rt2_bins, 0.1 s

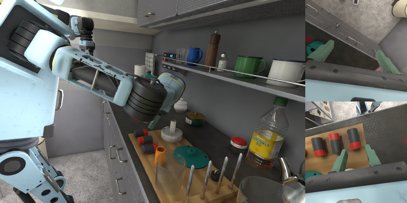R 398 -317 68, -44 15 -89, 32 95 0, 46. L 309 180 288, 0 0 -100, 0 100 0, 110. Base. Camera -45 -810 402, 64 70 -32, 75 -66 8

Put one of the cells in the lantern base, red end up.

0 126 128 121 128 128 128 148 128 128 128 128 128 128 0 128 128 128
